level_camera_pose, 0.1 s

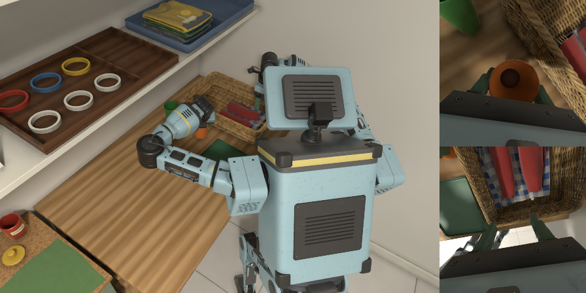R 250 867 1068, 1 100 -1, 52 0 85, 70. L -21 1000 1039, -6 90 43, 99 -1 15, 72. Base. Camera 1867, 5 74 67, 100 -7 0
R563717517501600499552500585070 L495750510494590543599499515072 B500500500

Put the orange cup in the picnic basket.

L495745510494590543599499515070
